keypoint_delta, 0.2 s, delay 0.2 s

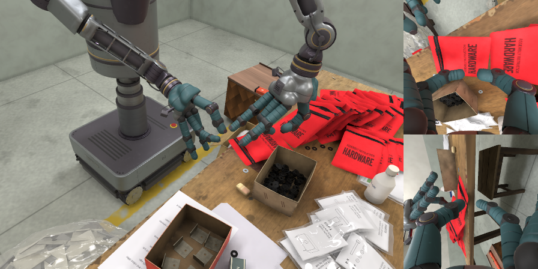R 92 678 809, 71 34 -61, -26 94 23, 28, tips 0 -30 232, 37 164 206, 0 27 234, -37 164 206. L 295 628 763, -13 99 -5, 91 14 39, 29, tips 0 30 208, 37 -162 209, 0 -27 210, -37 -162 209. Camera 691, 3 65 76, 100 -5 0

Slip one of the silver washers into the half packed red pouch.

R504501497501497499499505501t500499500i500500500m500500500r500500500 L500499501496500498504502502t500500500i500497497m500500500r500497497
